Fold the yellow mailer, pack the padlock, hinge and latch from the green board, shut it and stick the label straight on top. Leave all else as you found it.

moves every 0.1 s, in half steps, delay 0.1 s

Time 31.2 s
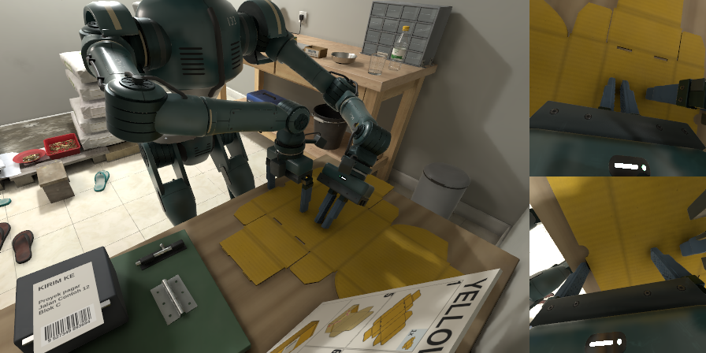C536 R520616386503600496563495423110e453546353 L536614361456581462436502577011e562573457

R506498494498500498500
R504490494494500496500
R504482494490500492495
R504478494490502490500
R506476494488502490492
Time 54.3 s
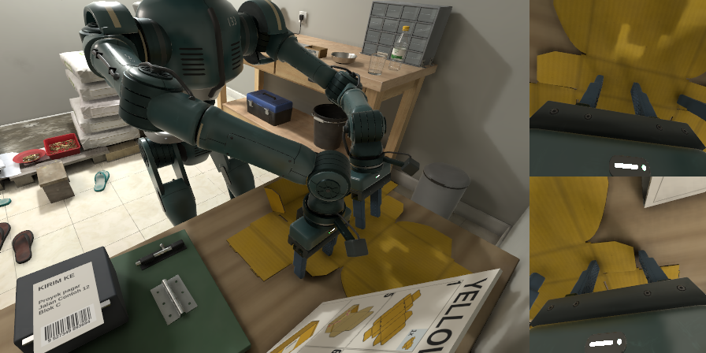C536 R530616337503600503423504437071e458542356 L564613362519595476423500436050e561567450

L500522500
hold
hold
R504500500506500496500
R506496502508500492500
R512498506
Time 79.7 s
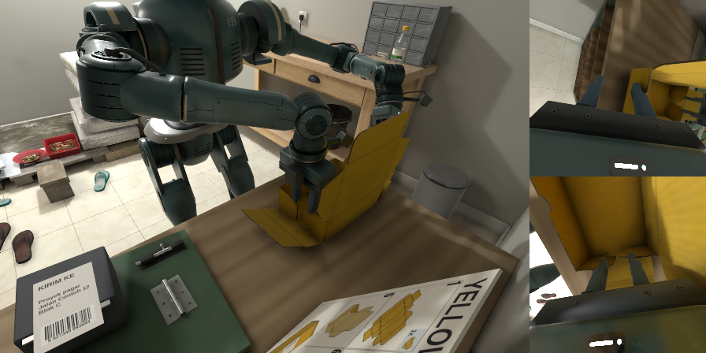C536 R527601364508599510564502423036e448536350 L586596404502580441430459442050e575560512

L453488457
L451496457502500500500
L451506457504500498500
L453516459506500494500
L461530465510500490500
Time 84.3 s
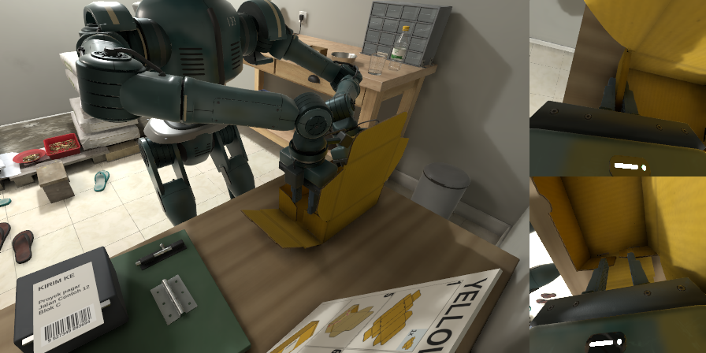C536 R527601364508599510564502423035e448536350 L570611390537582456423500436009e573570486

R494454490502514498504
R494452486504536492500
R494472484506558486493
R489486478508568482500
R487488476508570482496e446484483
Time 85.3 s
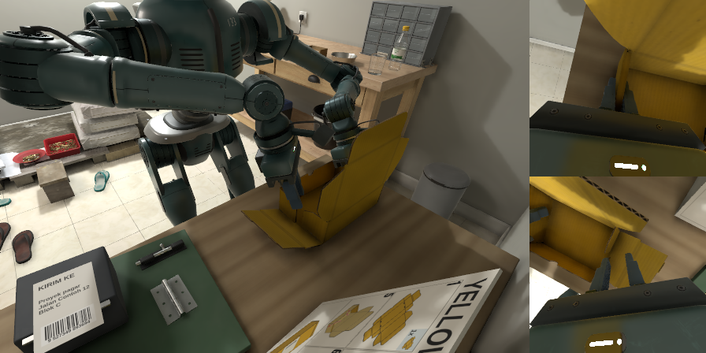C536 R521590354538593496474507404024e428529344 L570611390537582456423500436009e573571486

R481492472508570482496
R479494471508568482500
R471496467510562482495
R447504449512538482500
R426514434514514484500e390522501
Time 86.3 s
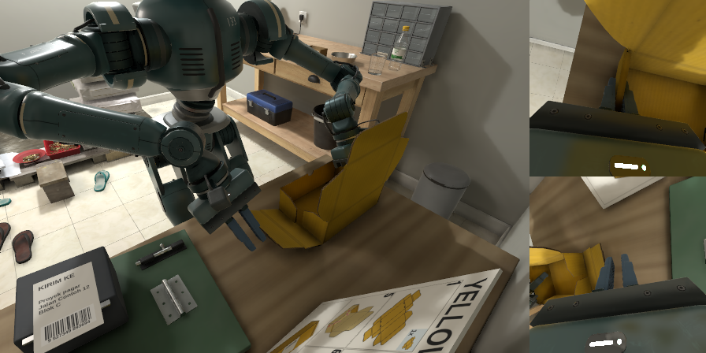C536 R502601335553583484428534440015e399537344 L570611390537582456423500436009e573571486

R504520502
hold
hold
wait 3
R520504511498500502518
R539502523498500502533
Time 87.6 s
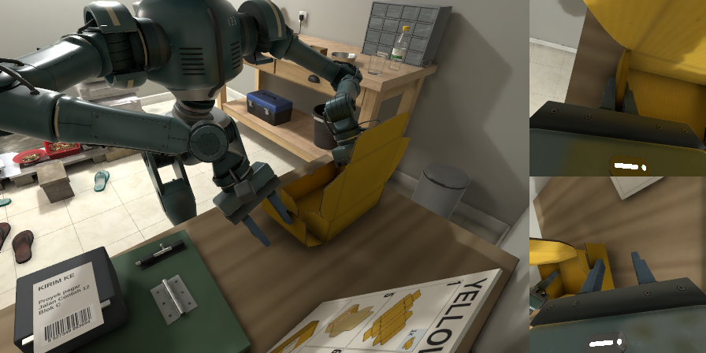C536 R513598343557581486430540441050e409538343 L571611390537582456424500435009e573570487

R555478543
R557492545500500502500
R555504543498500504500
R551520541494500508500
R543538535488500512500
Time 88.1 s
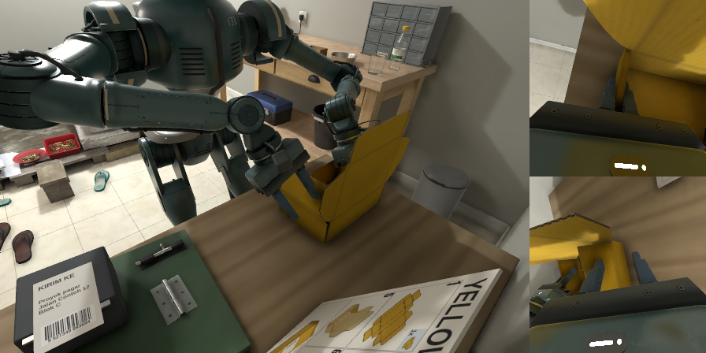C536 R528594355556582486429538441050e428536344 L571611390537582456424500435009e573570486

R527544523482500518500e574498518
R512542512481498524500
R498538500479498529500
R490538494477500529484
R494538496481500522500
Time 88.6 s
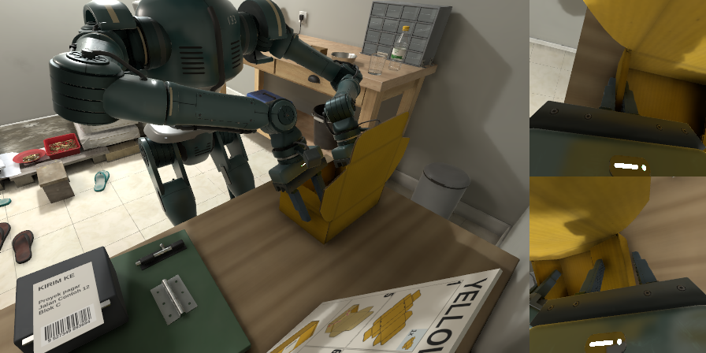C536 R533604359539588471424513436050e445536349 L571611390537582456424500435009e573570486

R500538498486500516473
R500528496488500506500
R496514492488500496479
R494508488488500490500
R492510486488502492500
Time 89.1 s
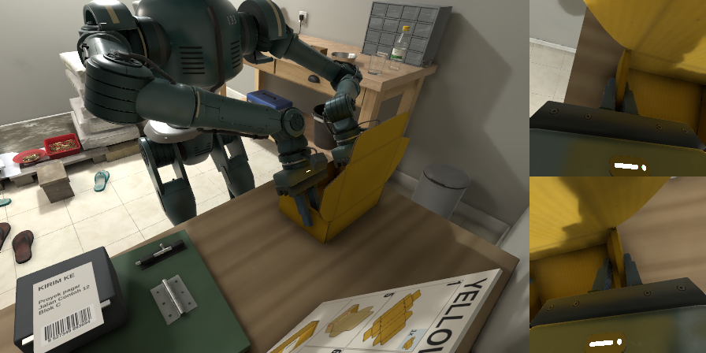C536 R532609359534586461424501435021e449537351 L571611390537582456424500435009e573570486

R494512488490502496500
R496514490
R498526490
R498538492e512510506
R498550494
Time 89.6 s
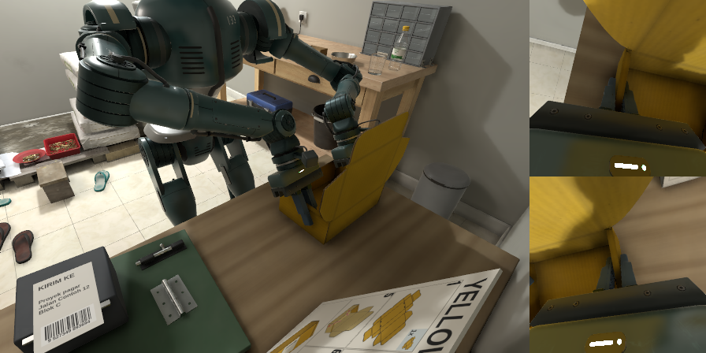C536 R532609358539581457424502435012e448538350 L571611390537582456424500435009e573570486

R500552496
R500542496
R500540496500500502497
hold
hold
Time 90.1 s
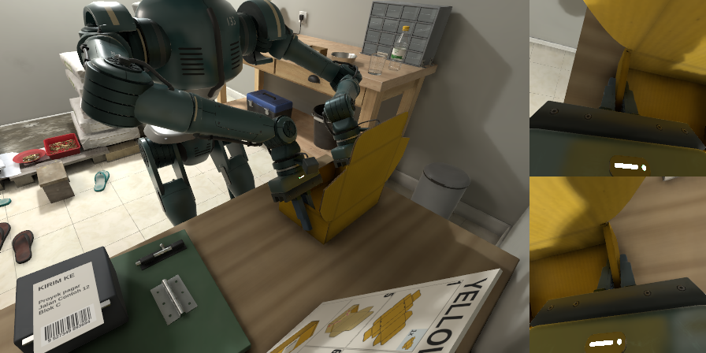C536 R531612358536583457424500436010e449539351 L570611390537582456424500435009e573571486

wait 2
R500536494494500500507
R498536492492500504516
R494534490486502510500
R494530486480502512515
R494530484476500513500
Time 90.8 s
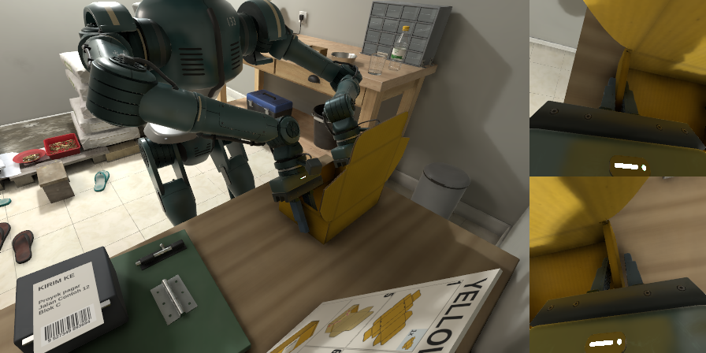C536 R531613358530584455424492435030e453538352 L570611390537582456424500435009e573571486

R494528484476500511500
R496528486482502506500
R498526488488502498500
R502518492494502490500
R506506494498502484496
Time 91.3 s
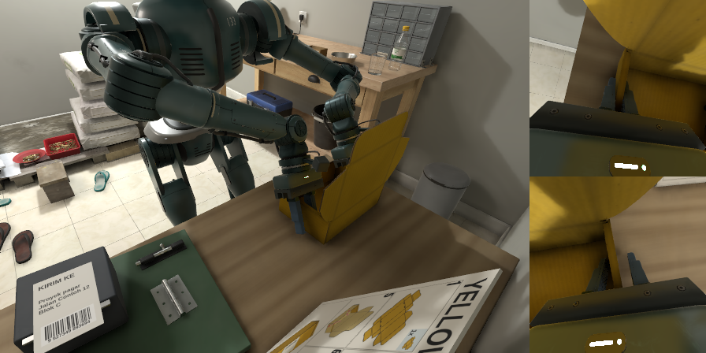C536 R529613357522583449426480436035e456537354 L570611390537582456424500435009e573571486

R506496494500502482500
R508490496504502482493
R510492500507502480500
R508494502509500480500
R504498502506500488500
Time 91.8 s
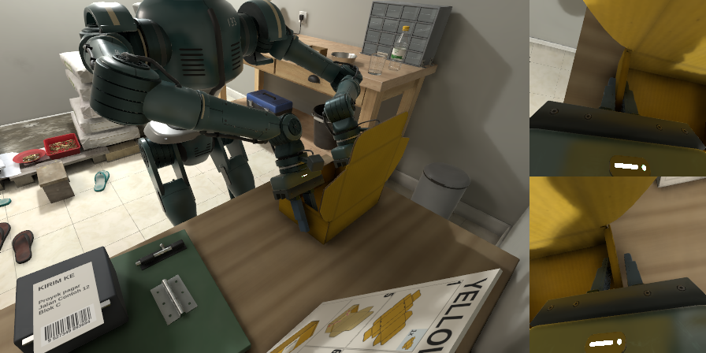C536 R531611357532583454423494436024e451538351 L570611390537582456424500435009e573571486

R502500500
R502500502500500498500
R502500500
R500492498 L500506498500500500517
R500452498e494462498
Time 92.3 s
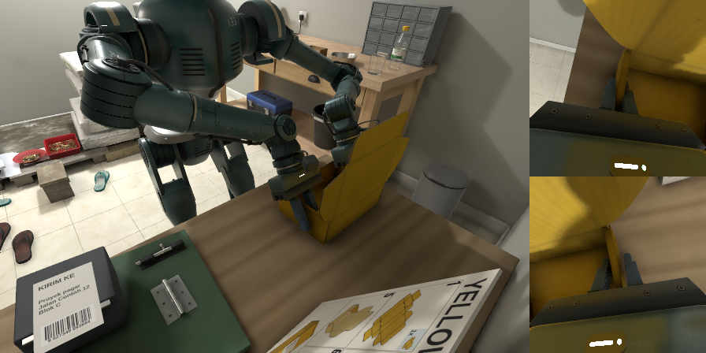C536 R531611357537582456423500436024e449538350 L570611390537582456424500435009e573571486

R496408498500500500503 L500498498
R470396491502498500500 L500458498
R439412480504492502518 L502414500
R417446454506480506500 L506394512
R404478432510470510526 L515400530
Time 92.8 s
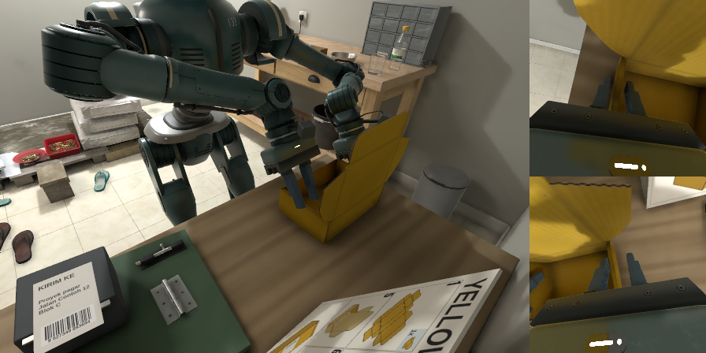C536 R525591355538582458425500434036e439526347 L571603390537582456424500435026e574568485

R402496420512466512500e360498484 L529420557
R404496416512466512510e374500497 L540436579
R412494410510468510500e390508505 L546444579502506500500
R416496404510470508500e412518508 L544448563504516500500
R417498400510472508500e434518510 L531460537508532502500
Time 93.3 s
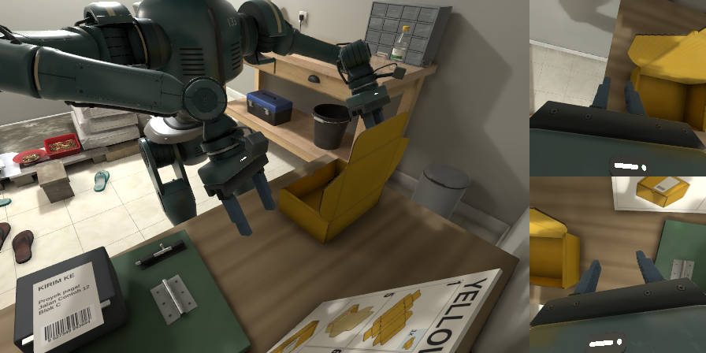C536 R500587335539589478447502415064e404525344 L579582406536582456423500437026e578556500

R421496398508472510500e454514509 L518474518510548502503
R423494396508472510500e478510505 L514480506510556502500
R423496396508472508500 L512480504512558502503
R423496398508474508500 L510480502512558500500
R425500400508474508500 L510478500512558500500
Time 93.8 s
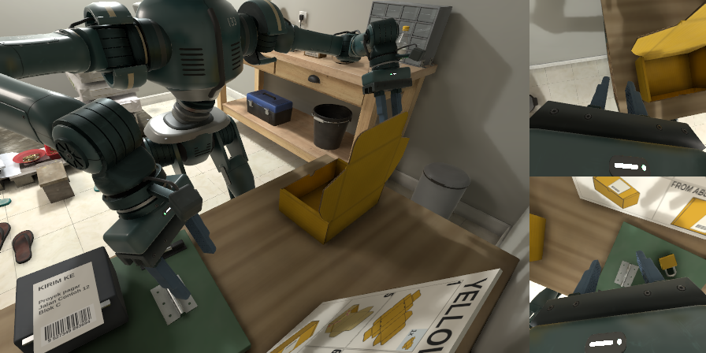C536 R477585304536593497472508404064e394530345 L584573411513587453402504479030e578549509

R434518410506476508500 L512478500512558502500
R444542423504480508500 L514478500512560502503
R465568455502488504500 L514478500512560500500
R486582482 L514478502512558500500
R496558496 L512476504512558500500
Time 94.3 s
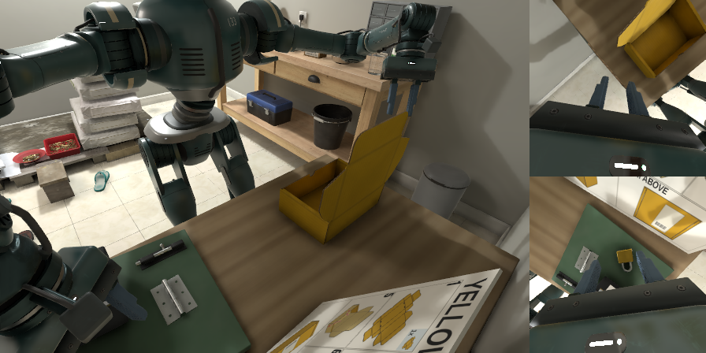C536 R464593286531595508487513402064e403535343 L588568411491591461404503528033e579548501

L514476504512558500500
L514478504512558500500e503464450
L514480504512554500503e501454458
L510486502506534500500e499468476
L504494500502512500500e500486490
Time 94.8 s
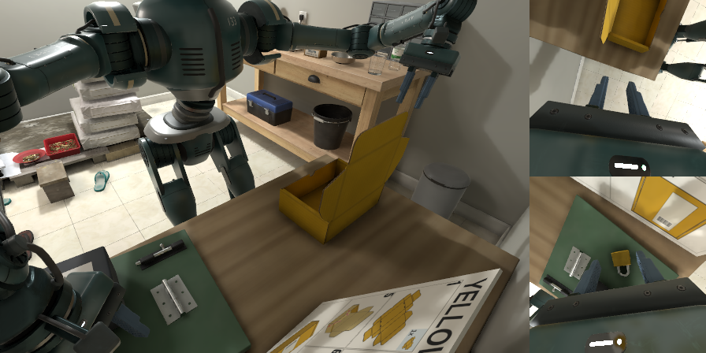C536 R463600286531595508488512402064e404538343 L591562412475595480431497573036e580540488

hold
hold
L500502500
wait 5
L500500502
hold
hold
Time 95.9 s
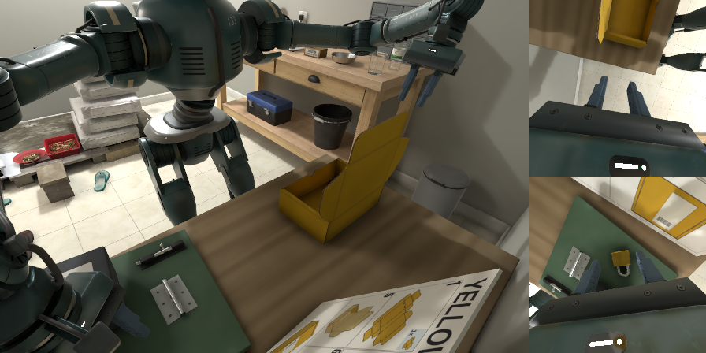C536 R463600286531595508487512402064e404538343 L592561412475595482435497576036e580539487

hold
R502530504500496502500
R504556506500492502500
R502558506
R500540502
R500520500
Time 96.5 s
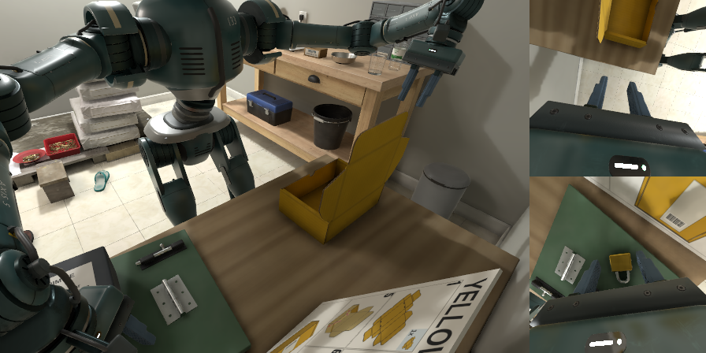C536 R464609287530595509491512401064e406542343 L592561412475595483435497576036e580539487

hold
R500502500
R500502500500500500460
R500500500500500500460
R500500500502500500460
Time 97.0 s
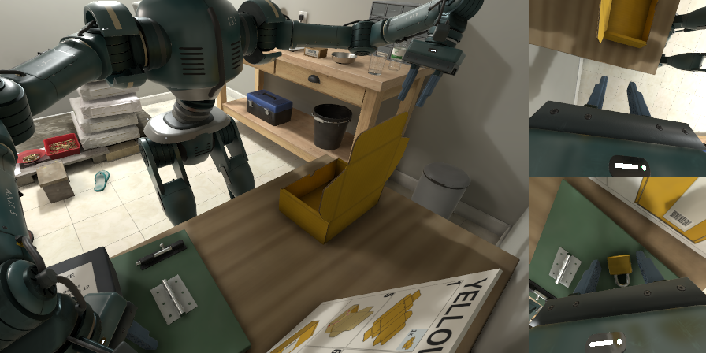C536 R464612287530595509491512401055e406543343 L592561412475595482435497576036e580539487

R500500500500500500460
R500500502500498500460
hold
R500500500500500500500
hold
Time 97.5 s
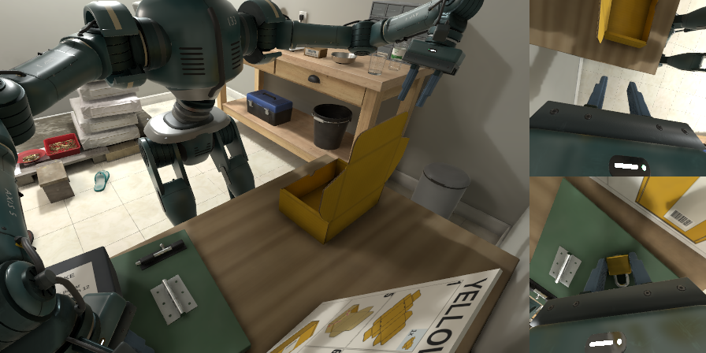C536 R464612287530595509491512401040e407543343 L592561412475595482435497576036e580539487

hold
R500462500
R502422500
R504386506
R510378518502502500500e482440504
R533410551502512500500e464450511
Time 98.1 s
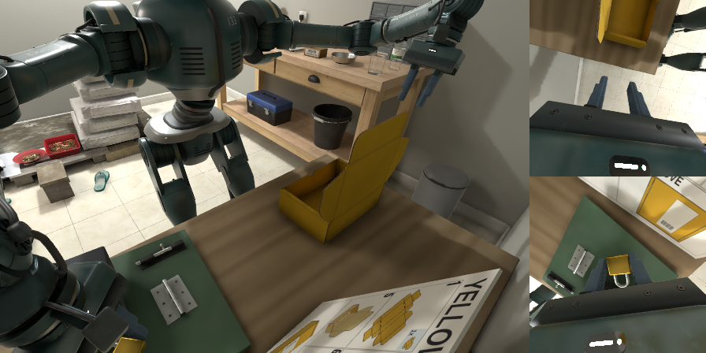C536 R465594288530595509491512401040e404537343 L592561412475595482435497576036e580539487

R554454587500522500500
R567486610500528500500
R571498616502528500500
R571504620502528500500
R571504620502528498500e512482500
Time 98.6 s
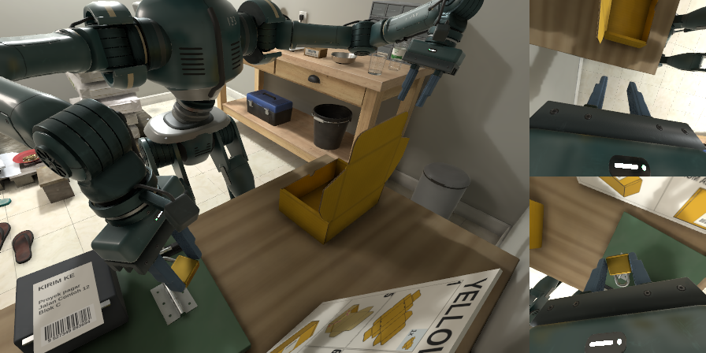C536 R480585313530595502470512405040e395529345 L592561412475595482435497576036e580539487

R573504618502528498500e534480495
R579504616502528500500e556478493
R585506610500526500500e574478492
R589506606500524500500e596474498
R597502600502522500500
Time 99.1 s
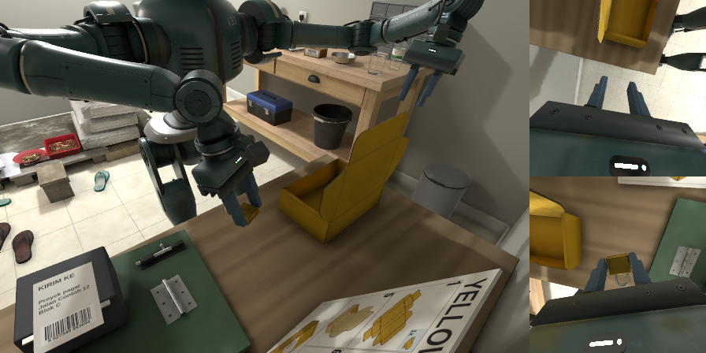C536 R500587344531595494448512415040e407524344 L592561412475595483435497576036e580539487

R600502596502520500500
R604502591500518498500
R606504589500518498500
R606502589500518500500e627496547
R606502589500518500500e626496561
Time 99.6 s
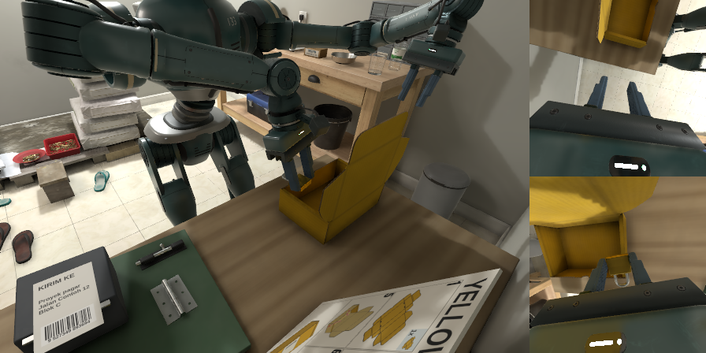C536 R528588369529595490434512426040e439520348 L592561412475595483435497576036e580539487

R606504587500518498500e616504569
R604510583500516498500e612516579
R589526558500512498500e588526570
R571540530
R540532507
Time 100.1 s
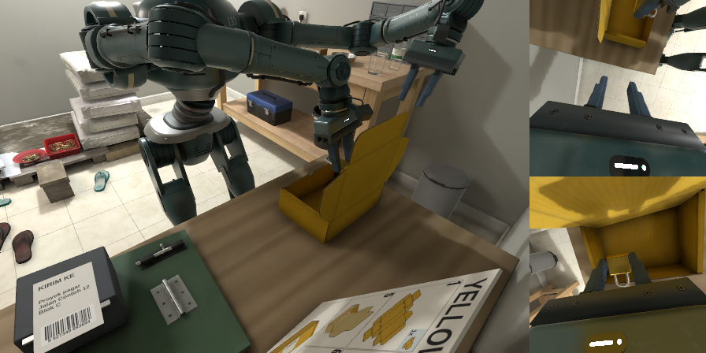C536 R554593389527595485424512436040e469523367 L592561413475595482435497576036e580539487

hold
hold
hold
R500500498
hold
hold
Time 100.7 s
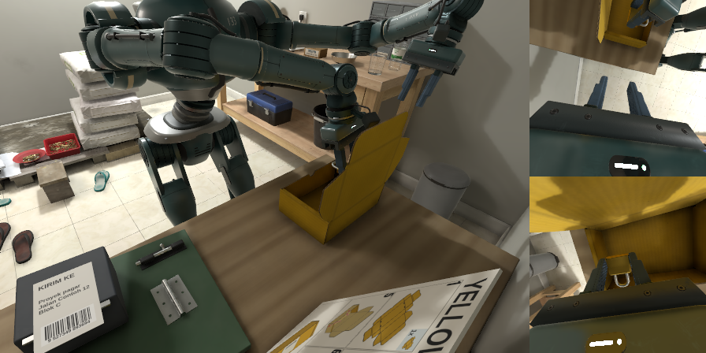C536 R557595389528595485425513436040e473526371 L592561412475595482435497576036e580539487

hold
R500530500
R500562500
R500576500
R500568500
R500552500500500500500
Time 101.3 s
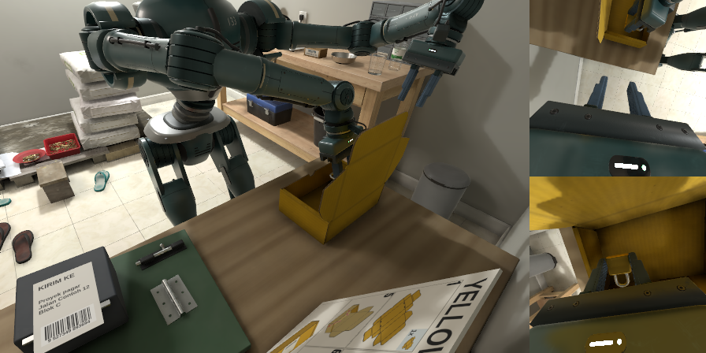C536 R557606389528595486424512436040e475532371 L592561412475595482435497576036e580539487

R500534500500500500514
R500518500
hold
hold
L500500500
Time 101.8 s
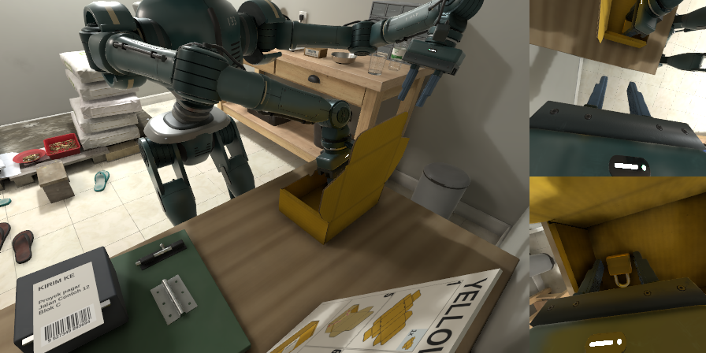C536 R557614389528595486425512436053e476537372 L592561413475595482435497576036e580539487

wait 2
R500450500
R496398498
R478380495
R454398487500500500496
R427434460500500502500
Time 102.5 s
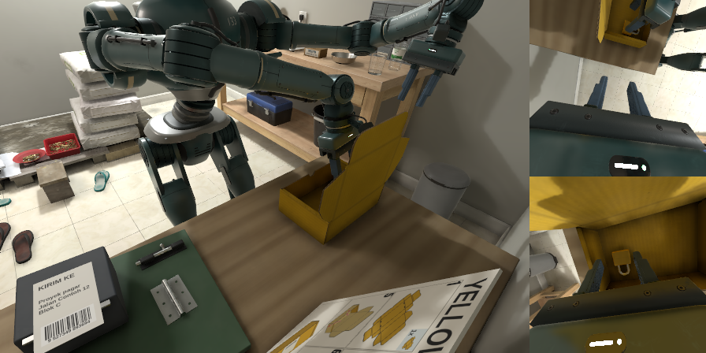C536 R555598389528595485425512436054e472527369 L592561413475595482435497576036e580539487

R406468432498500504496
R396490417498500506500e404474436
R396496413496500506496e401478444
R396498413e397486451
R396498413496500504496
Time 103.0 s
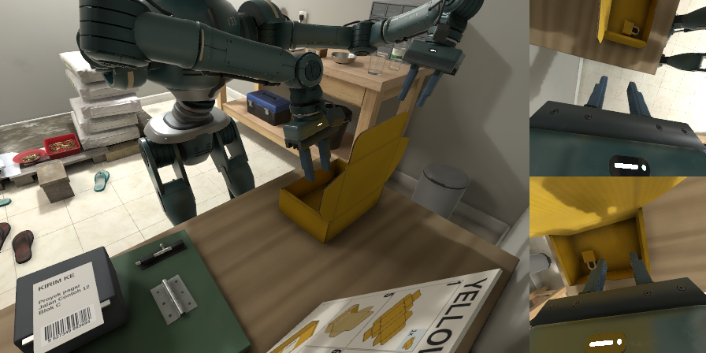C536 R532588372526595483424509435042e450517354 L592561412474595482435497576036e580539487

R396498411496500506500
R396498413496502506495
R396498413496502506500
R396496413496500506500e394502493
R398496411494500508500
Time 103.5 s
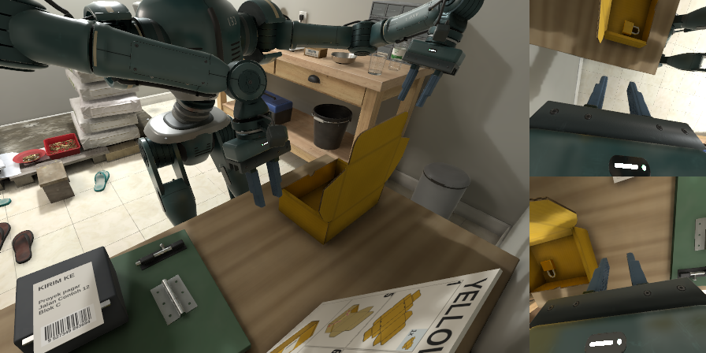C536 R504587348522596480423504436033e420517345 L592561413474595482435497576036e580539487

R398494411492500510500
R396494411490500512500
R400496412490502512500
R412518422492502510500e442514511
R428544436492500508500
